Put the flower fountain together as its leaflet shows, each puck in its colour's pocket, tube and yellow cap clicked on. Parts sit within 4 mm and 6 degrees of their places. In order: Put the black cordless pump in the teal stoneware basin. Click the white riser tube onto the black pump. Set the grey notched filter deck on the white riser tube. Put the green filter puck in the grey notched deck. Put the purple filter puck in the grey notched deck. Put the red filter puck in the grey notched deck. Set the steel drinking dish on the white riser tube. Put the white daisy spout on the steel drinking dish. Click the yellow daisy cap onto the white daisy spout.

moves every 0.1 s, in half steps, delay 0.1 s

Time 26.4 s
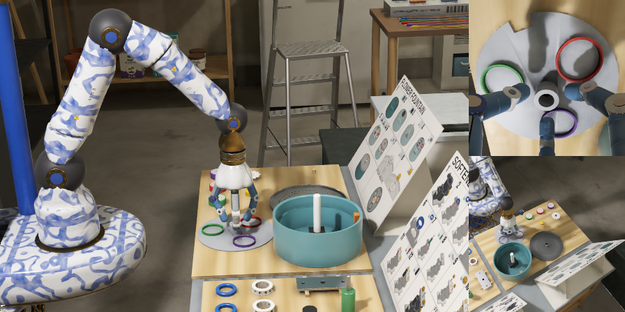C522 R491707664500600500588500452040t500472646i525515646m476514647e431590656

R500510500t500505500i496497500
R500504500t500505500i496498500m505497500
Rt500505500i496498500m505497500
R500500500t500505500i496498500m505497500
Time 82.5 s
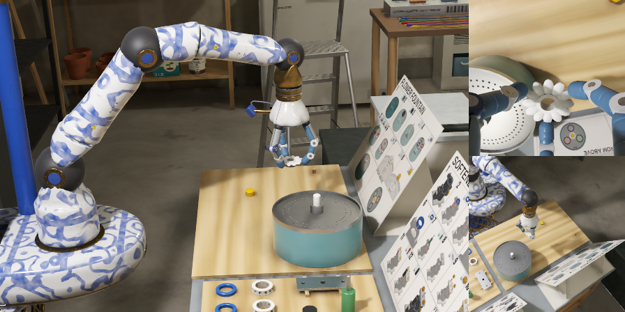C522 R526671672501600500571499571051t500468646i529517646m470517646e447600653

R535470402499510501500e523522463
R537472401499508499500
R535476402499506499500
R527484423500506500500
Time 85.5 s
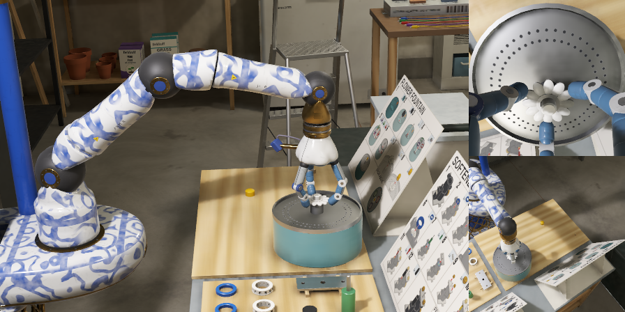C522 R536683643499600500576501565051t500468646i529517646m470517646e456610641

Ri501500500m499500500
Rt500499500i501501500m499501500
Rt500498500i501501499m498501500
Rt500497500i502501500m498501500
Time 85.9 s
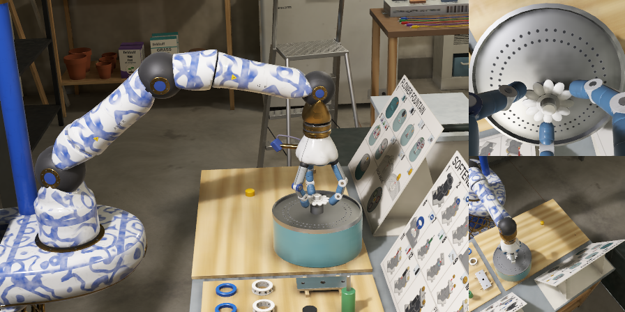C522 R536683643499600500576501565055t500466646i531518647m469518647e456610641

Rt500494500i504502500m496502500
Rt500494500
hold
hold
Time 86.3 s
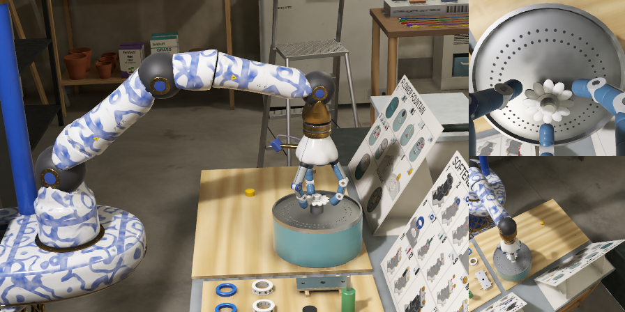C522 R536683643499600500576501565065t500459646i535520647m465520647e456610641

hold
hold
R497476503t500504500i496497500m505498500
R494456511499502496500
R480462537499504482500t500504500i496497500m505497500
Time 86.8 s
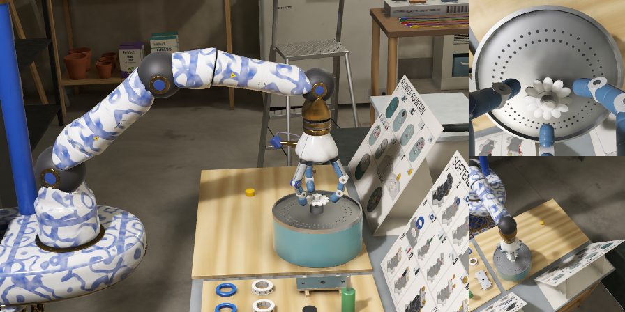C522 R535678644500600500576500564059t500462646i533519647m468519647e455608642

R468482559500504467500t500504500i496498500m504497500
R462496562502506458500t500504500i496498500m503498500
R463506558505506452500t500500501i499500500m501499500
R466512555506506451500t500503499i495497498m506497498
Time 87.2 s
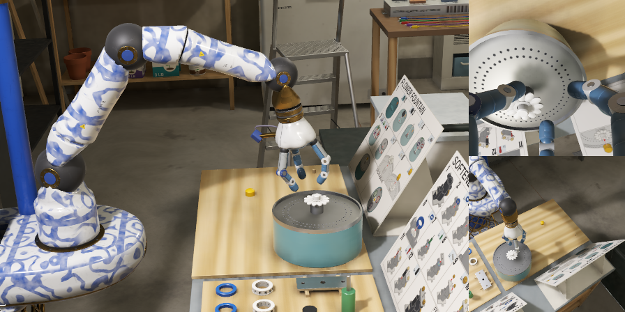C522 R529677656529596500575477561051t500466647i529516647m471516647e435592647

R465514556509506451500t500502500i499500500m501499500
R463518561515504454500t500503499i497498499m503498499
R462524568517504460500t500505499i494497499m506497499
R458528579521506475500t500500501i501500501m499501501
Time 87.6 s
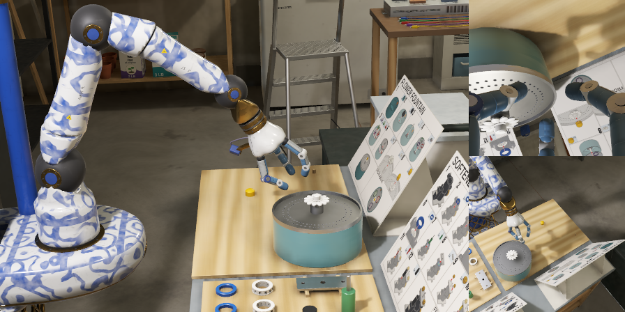C522 R523681670560580506565447555043t500469646i525515645m475514646e420585654

R456532589523504493500t500499501m497502501
R456536589522504507500i504502501
R456536589518506516500
R462534583508506533500
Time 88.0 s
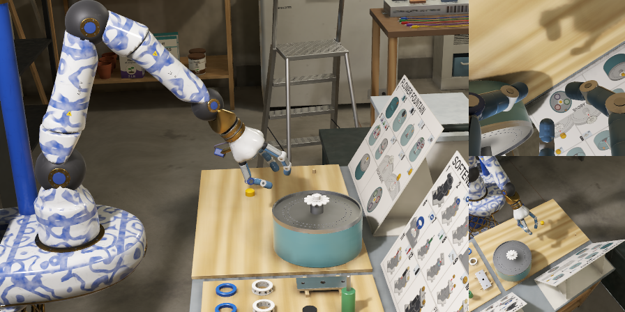C522 R514688689559579516568441543047t500468647i527516647m473516647e419585661

R468534578501506548500
R473532568493506558500
R475528564488504557500
R474532567482504554500
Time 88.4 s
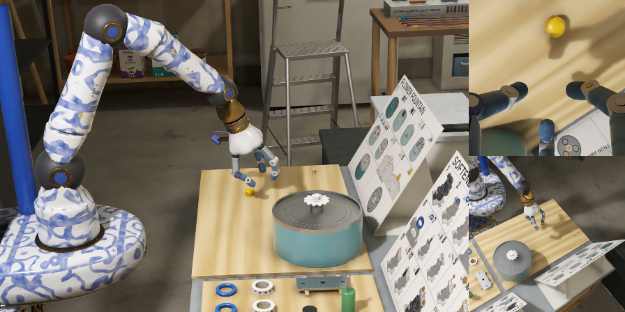C522 R506695704526596510587472541048t500468647i528516646m472516647e431590665

R473538568481504550500
R478538556487504533500
R483530537494504517500
R491514519
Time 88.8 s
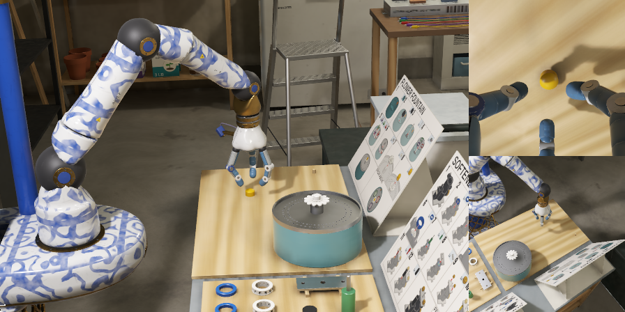C522 R501703716501600500592499539048t500468647i528516646m472516647e443600675

R498504507
R500500500500500500500
hold
hold
R500512500t500503500i498499500m502498500
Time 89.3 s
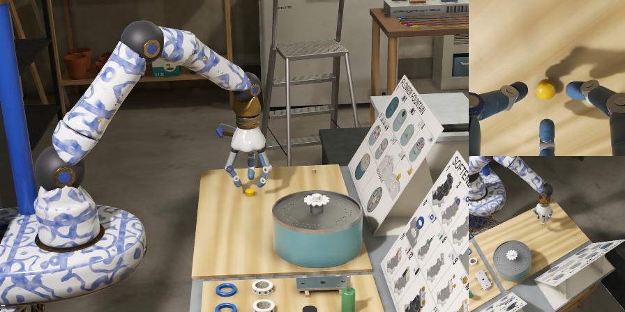C522 R500703717500600500592500539048t500468647i528516646m472516647e444600676

R500524500t500505500i496498500m504497500
R500528500t500505500i496498500m504497500
R500524500t500505500i496498500m505498500
R500518500t500505500i496498500m505498500
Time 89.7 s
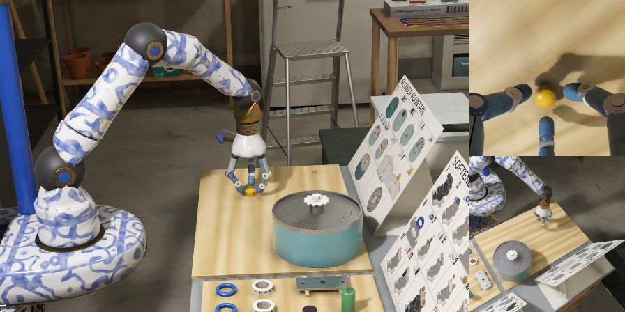C522 R500709717500600500592500539038t500474647i524514646m477513647e446602677

R500510500t500505500i496498500m505498500
R499504499t500505500i496498500m504497500
Rt500505500i496498500m504497500
R500500500t500505500i496498500m504497500
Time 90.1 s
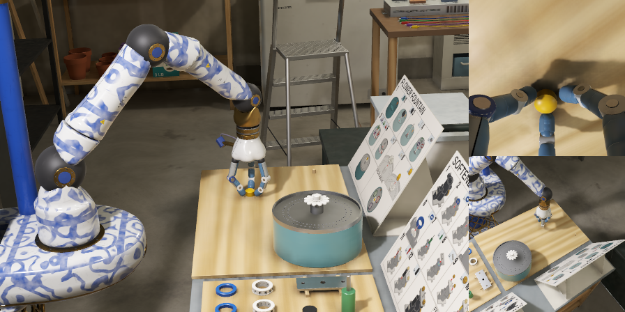C522 R500710717500600500592500539026t500480647i519511647m482510647e446603677

Rt500505500i496497500m505497500
Rt500500499i496497500m501500500
Rt500502499i499499499m502499499
Rt500510496i490494495m512493494
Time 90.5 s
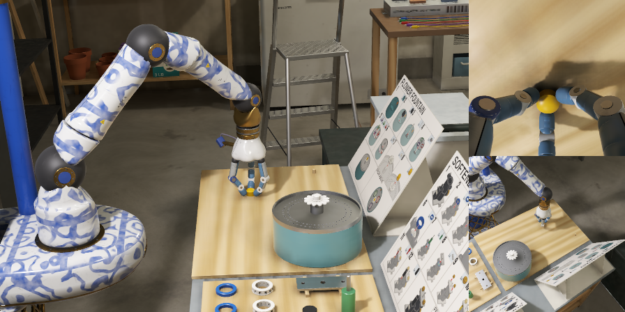C522 R500710717500600500592500539023t500482647i517510647m483510647e446603677

Rt500517493i482490490m520488489
Rt500516492i481490489m520488488
hold
R500496500
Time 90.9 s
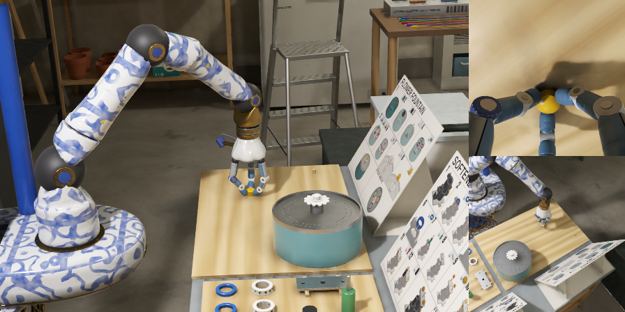C522 R500710717500600500592500539019t500484646i516510646m485509647e446603677

R503476494t500514493i482489489
R508454482500502500500m519488488
R520442457500506500500
R534438434500508500500
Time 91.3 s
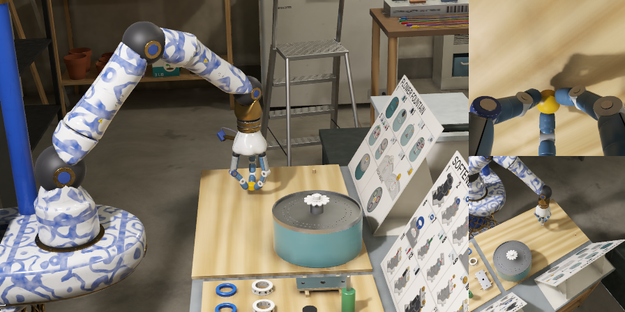C522 R503702712501600500593500537019t500484646i516510646m485509647e444600673

R542440421500508500500t500516491i479488487m521486486
R542444416499510501500t500518490i477487485m524485484
R543450414499512501500t500520489i475485483m526484482
R544452411500512500500
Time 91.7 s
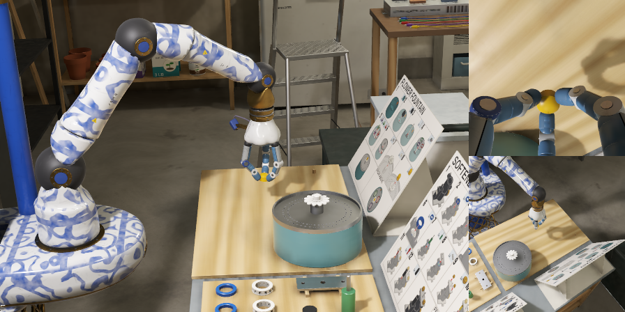C522 R513689692500600500596500529018t500484646i516509646m485509646e442597665

R544454411500512500500t500518491i478487486m523486485
R544456411499512501500t500516492i480489488m521487487
R545458410499512501500t500517491i479488487m522486485
R545462410500512500500t500519490i476486485m525485483
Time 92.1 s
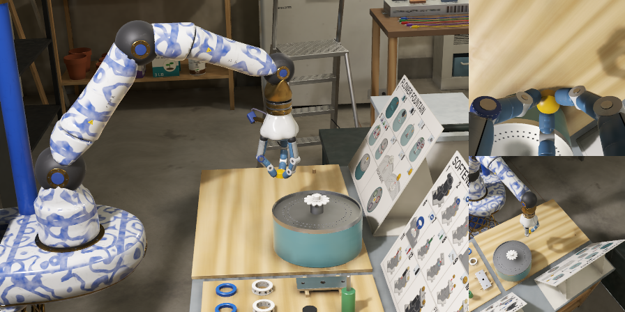C522 R521680675500600500598500522019t500484646i516510646m485509646e444598659

R545462410499512499500t500520489i475485484m526484482
R547464409499512499500t500518490i478487486m523486484
R548468407499510499500t500519490i476486485m525485483
R545472407500508500500t500520489i475485484m526484482
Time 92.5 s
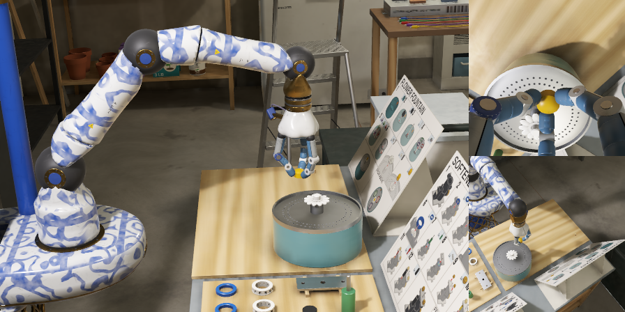C522 R530672655500600500599500513018t500484646i516509646m485509646e450602652

R536480427500506500500
R525490450
R511496476499502499500
Rt500518491i478487487m523486485
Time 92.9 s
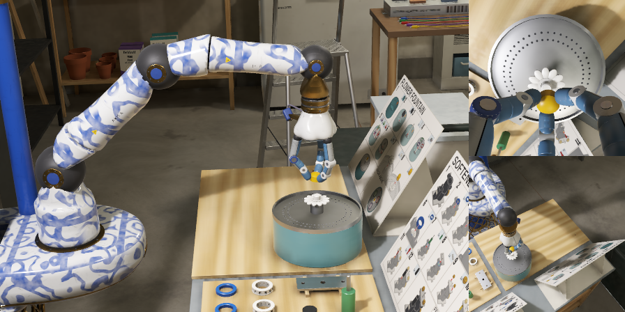C522 R536669643500600500599500510018t500484646i516509646m485509646e455607648

R500500500t500514493i483490490m519489489
R501500501
hold
R500502500
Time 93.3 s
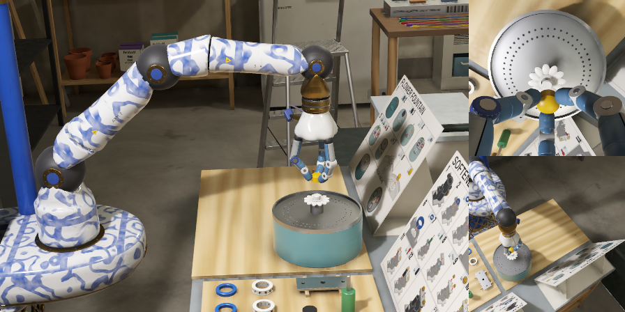C522 R536669643500600500599500510019t500484646i516510646m485509646e455607648

R500510500497500500500
R500520500493500498500
R500528500
R500528500496500498500
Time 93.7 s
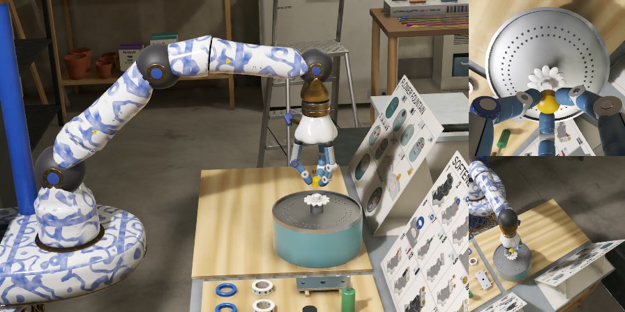C522 R536673643501600497599499510019t500484646i516509646m485509646e455607649

R499524499
R499516501499500499500
R500512500
R500510500
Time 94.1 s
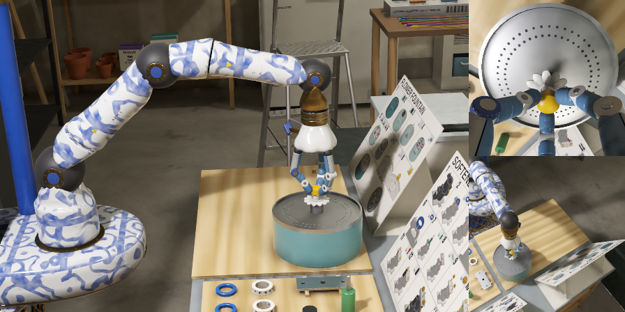C522 R536677643502600495599499510019t500484646i516509646m485509646e455607649

R500510500e500502492
R500508500
R499508499
R500510500
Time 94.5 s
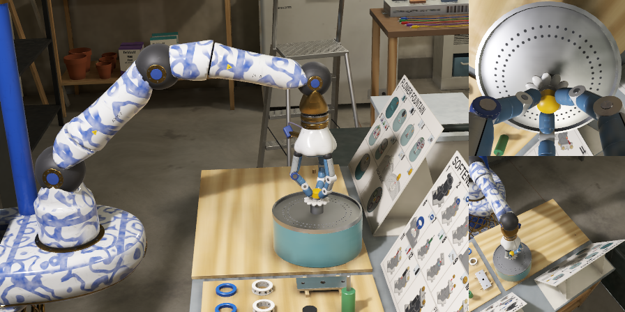C522 R536679643502600495599499510019t500484646i516509646m485509646e455607648

R500508500
R500510500
R500514500t500516492i480488488m521487487
R500516500t500518490i477487486m524485484
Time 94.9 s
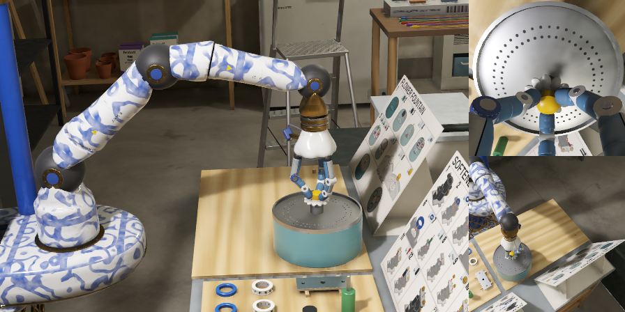C522 R536680643502600495599498510019t500484646i516509646m485509646e455607648

Rt500520489i475486484m526484482
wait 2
R500506500t500510495i487492493m514491492
R501498499t500499500i499500500m501500500
R501498499i501500500m499500500
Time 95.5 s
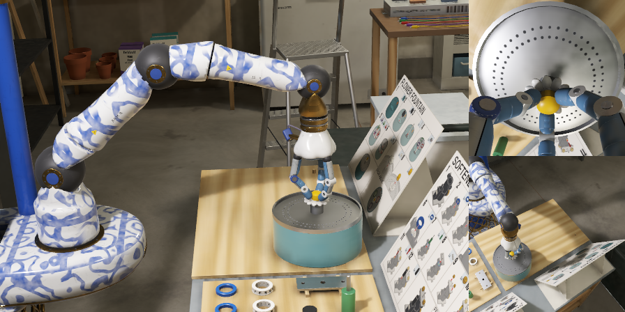C522 R536680643502600495599498510020t500483646i516510646m484509647e455607648

Rt500499500i501501500m499501500
R500500500t500499500i501501500m499501500
Rt500498500i502501500m498501500
Rt500493500i506503500m494503500
Rt500493500m495503500
Ri503502500
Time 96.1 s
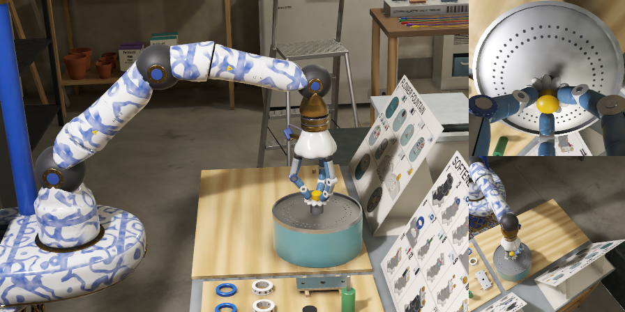C522 R536680643502600495599499510031t500477646i521512646m480512647e455607648

R500494500
R499476501t500493500i505503500m494503500
R493454501500500497500t500488500i510506500m490506499
R472440502501500486500t500484500i514508500m486508499
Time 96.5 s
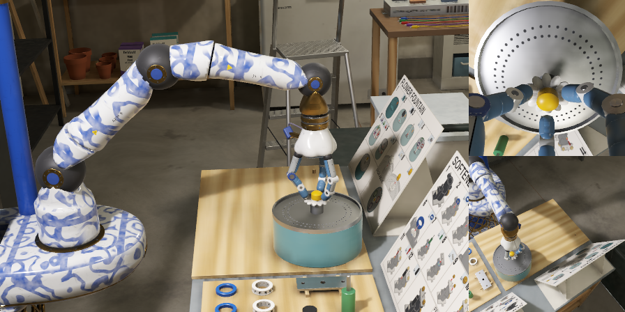C522 R536677643502600495599498510042t500471647i525515646m475514647e453606648

R449438503500500476500t500483500i516509500m484509500
R435446506498500472500t500482500i516509500m484509500
R432458505500498470500t500482500i516509500m484510500
R430468504500498467500t500482500i516509500m484510500
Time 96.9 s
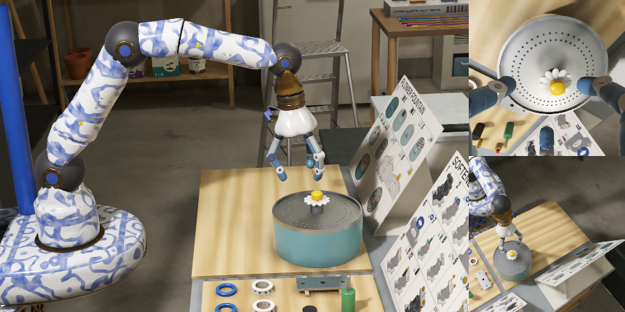C522 R525665644520598495597480511085t500449647i543525647m457525647e429589650

R429472505500500467500t500483500i516509500m484510500
R426476505500500467500t500484500i516509500m484509500
R425478504500500467500t500484500i515509500m484508500
R421480505500500470500t500490500
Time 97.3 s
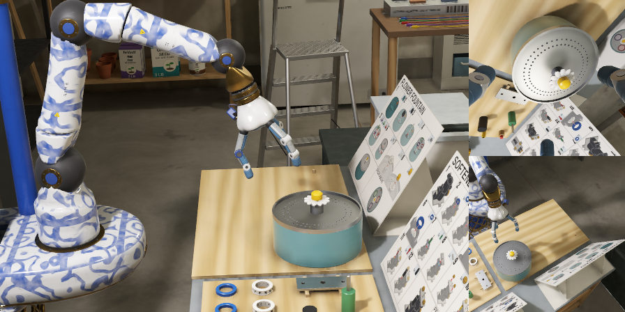C522 R511659645545589495589456511131t500427647i563537647m437537647e402581654

R419482506500500473500t500494500
R433488504499500482500
R452492504501500489500
R477498502
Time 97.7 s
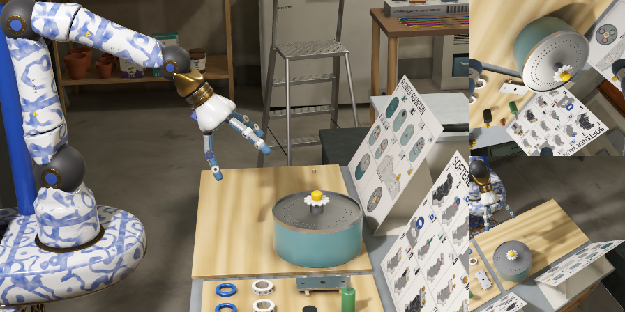C522 R496656646561579494579440512142t500418647i571541647m428541647e380582658

R493500501500498500500
hold
hold
hold
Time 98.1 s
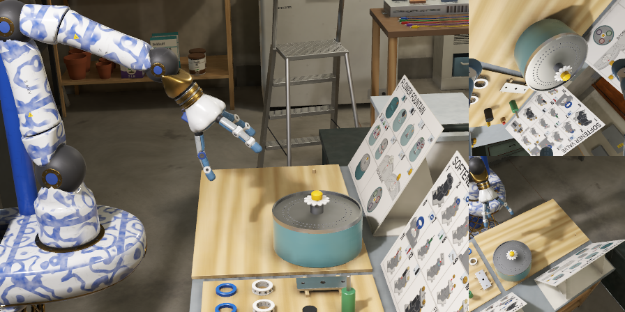C522 R494655647562579495578439512142t500418647i571541647m428541647e379583658

hold
hold
hold
hold
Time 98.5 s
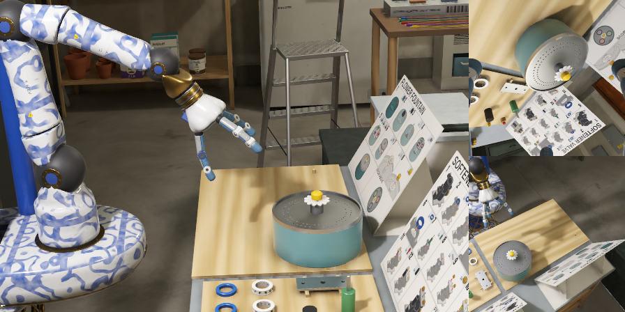C522 R494655647561579495579440512142t500418647i571541647m428541647e379582658

hold
hold
hold
hold
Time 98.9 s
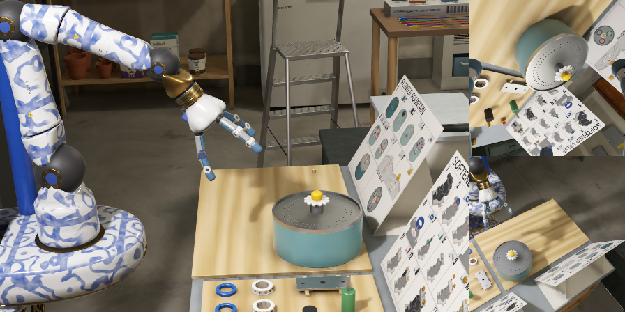C522 R494655647561579495579440512142t500418647i571541647m428541647e379582658

done
